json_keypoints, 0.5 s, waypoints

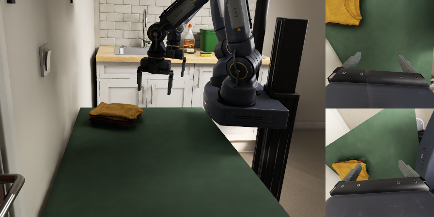R 344 -126 233, 5 7 -100, -98 17 -3, 110. L 400 200 232, 3 -8 -100, -98 17 -4, 110. Base. Camera 326 1378 551, 3 -95 -32, -100 -5 4
{"right": {"points": [338.0, -134.1, 352.4, 407.5, -137.5, 235.0, 279.6, -115.0, 230.5]}, "left": {"points": [396.7, 209.1, 351.4, 335.8, 210.9, 229.3, 463.8, 189.0, 234.3]}, "base": [0.0, 0.0, 0.000]}

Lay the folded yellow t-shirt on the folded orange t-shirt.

{"done": true}
